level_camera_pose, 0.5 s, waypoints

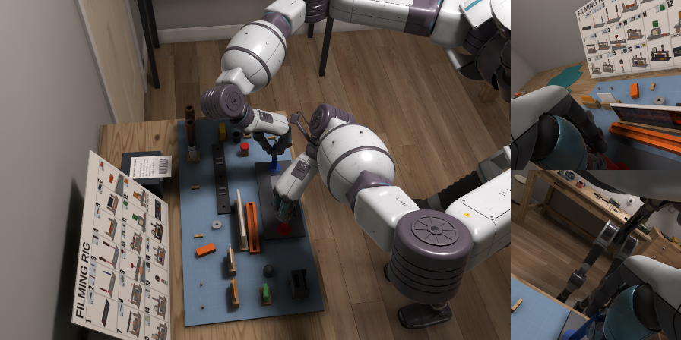R 63 1055 882, 8 100 1, 99 -8 9, 0, tips 22 51 152, 34 76 154, 9 61 152. L 95 1052 682, -4 100 -7, 59 8 80, 1, tips 21 -48 153, 33 -67 154, 8 -72 154. Base. Camera 1167, 1 79 61, 100 -1 0
R516764471508600501599492509000t500500500i500500500m500500500 L524763420496600493559508580001t500500500i500500500m500500500 B500500500

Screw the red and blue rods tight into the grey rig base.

R516763471508600497593492465000t503522491i497485495m499494497 L524763420492600496588509547000t503473489i498509496m499513494
